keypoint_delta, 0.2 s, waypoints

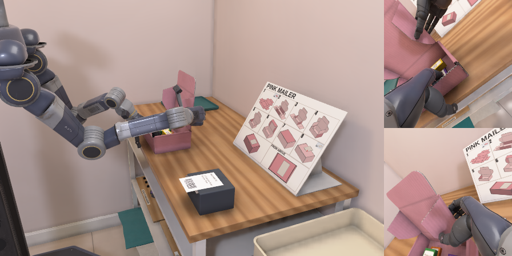R -13 422 1199, -31 36 88, 94 0 34, 50, tips 13 12 124, 21 77 125, 4 77 125, -13 77 122, -27 81 110. L -191 551 1170, -1 100 -1, -96 -1 -29, 50, tips 15 -14 125, 21 -79 126, 4 -80 126, -12 -80 121, -28 -81 109. Base. Camera 1419, 0 38 93, 100 0 0

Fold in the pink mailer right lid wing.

R503502508498496499489496500t502498500i500495500m500495500r500495500l500497500 L504514500483496497498503501t500500500i503488500m500496502r500500500l500500500 B500500500
